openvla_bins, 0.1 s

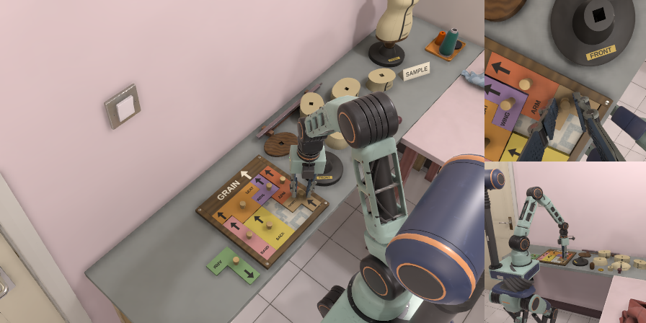R 180 89 1519, -1 62 78, 100 1 1, 31. Base. Camera 1284, 0 -62 -78

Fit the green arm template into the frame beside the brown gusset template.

124 126 119 128 130 131 58 128 128 128
